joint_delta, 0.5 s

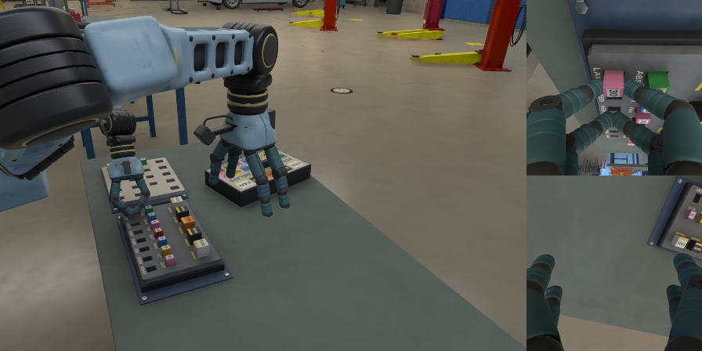R joints 26 120 -18 123 -61 84 110, 331 -397 274, 0 0 -100, 0 100 0, 112, tips 19 -66 131, 19 66 131, -19 66 131, -19 -66 131. L joints 94 37 -122 121 -87 39 58, 314 19 43, -16 -43 -89, 95 -31 -2, 12, tips 18 13 130, 19 -15 130, -19 -6 127, -19 3 127. Torso joints 711. Base. Camera -57 -840 599, 61 64 -46, 73 -68 2

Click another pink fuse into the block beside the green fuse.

R495498507496501503501500 L502497496494507497494489t500469481i500546462m500535469r500466468 T499 B500500500
